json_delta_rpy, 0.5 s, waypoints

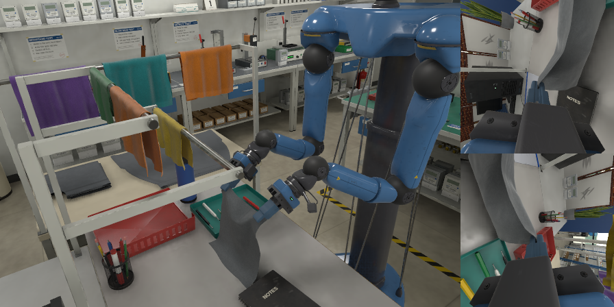R 560 -152 223, 84 8 -53, 53 -3 84, 2. L 572 45 223, 83 -17 -53, -53 3 -85, 2. Base. Camera 1057 674 834, -48 -76 -45, -83 56 -5

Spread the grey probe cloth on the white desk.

{"right": {"position": {"x": -32.2, "y": 0.9, "z": -28.4}, "rotation": {"roll": 0.3, "pitch": 3.9, "yaw": 0.0}, "grip": 0.03}, "left": {"position": {"x": -31.8, "y": 1.9, "z": -27.5}, "rotation": {"roll": 0.3, "pitch": 3.7, "yaw": 0.1}}}
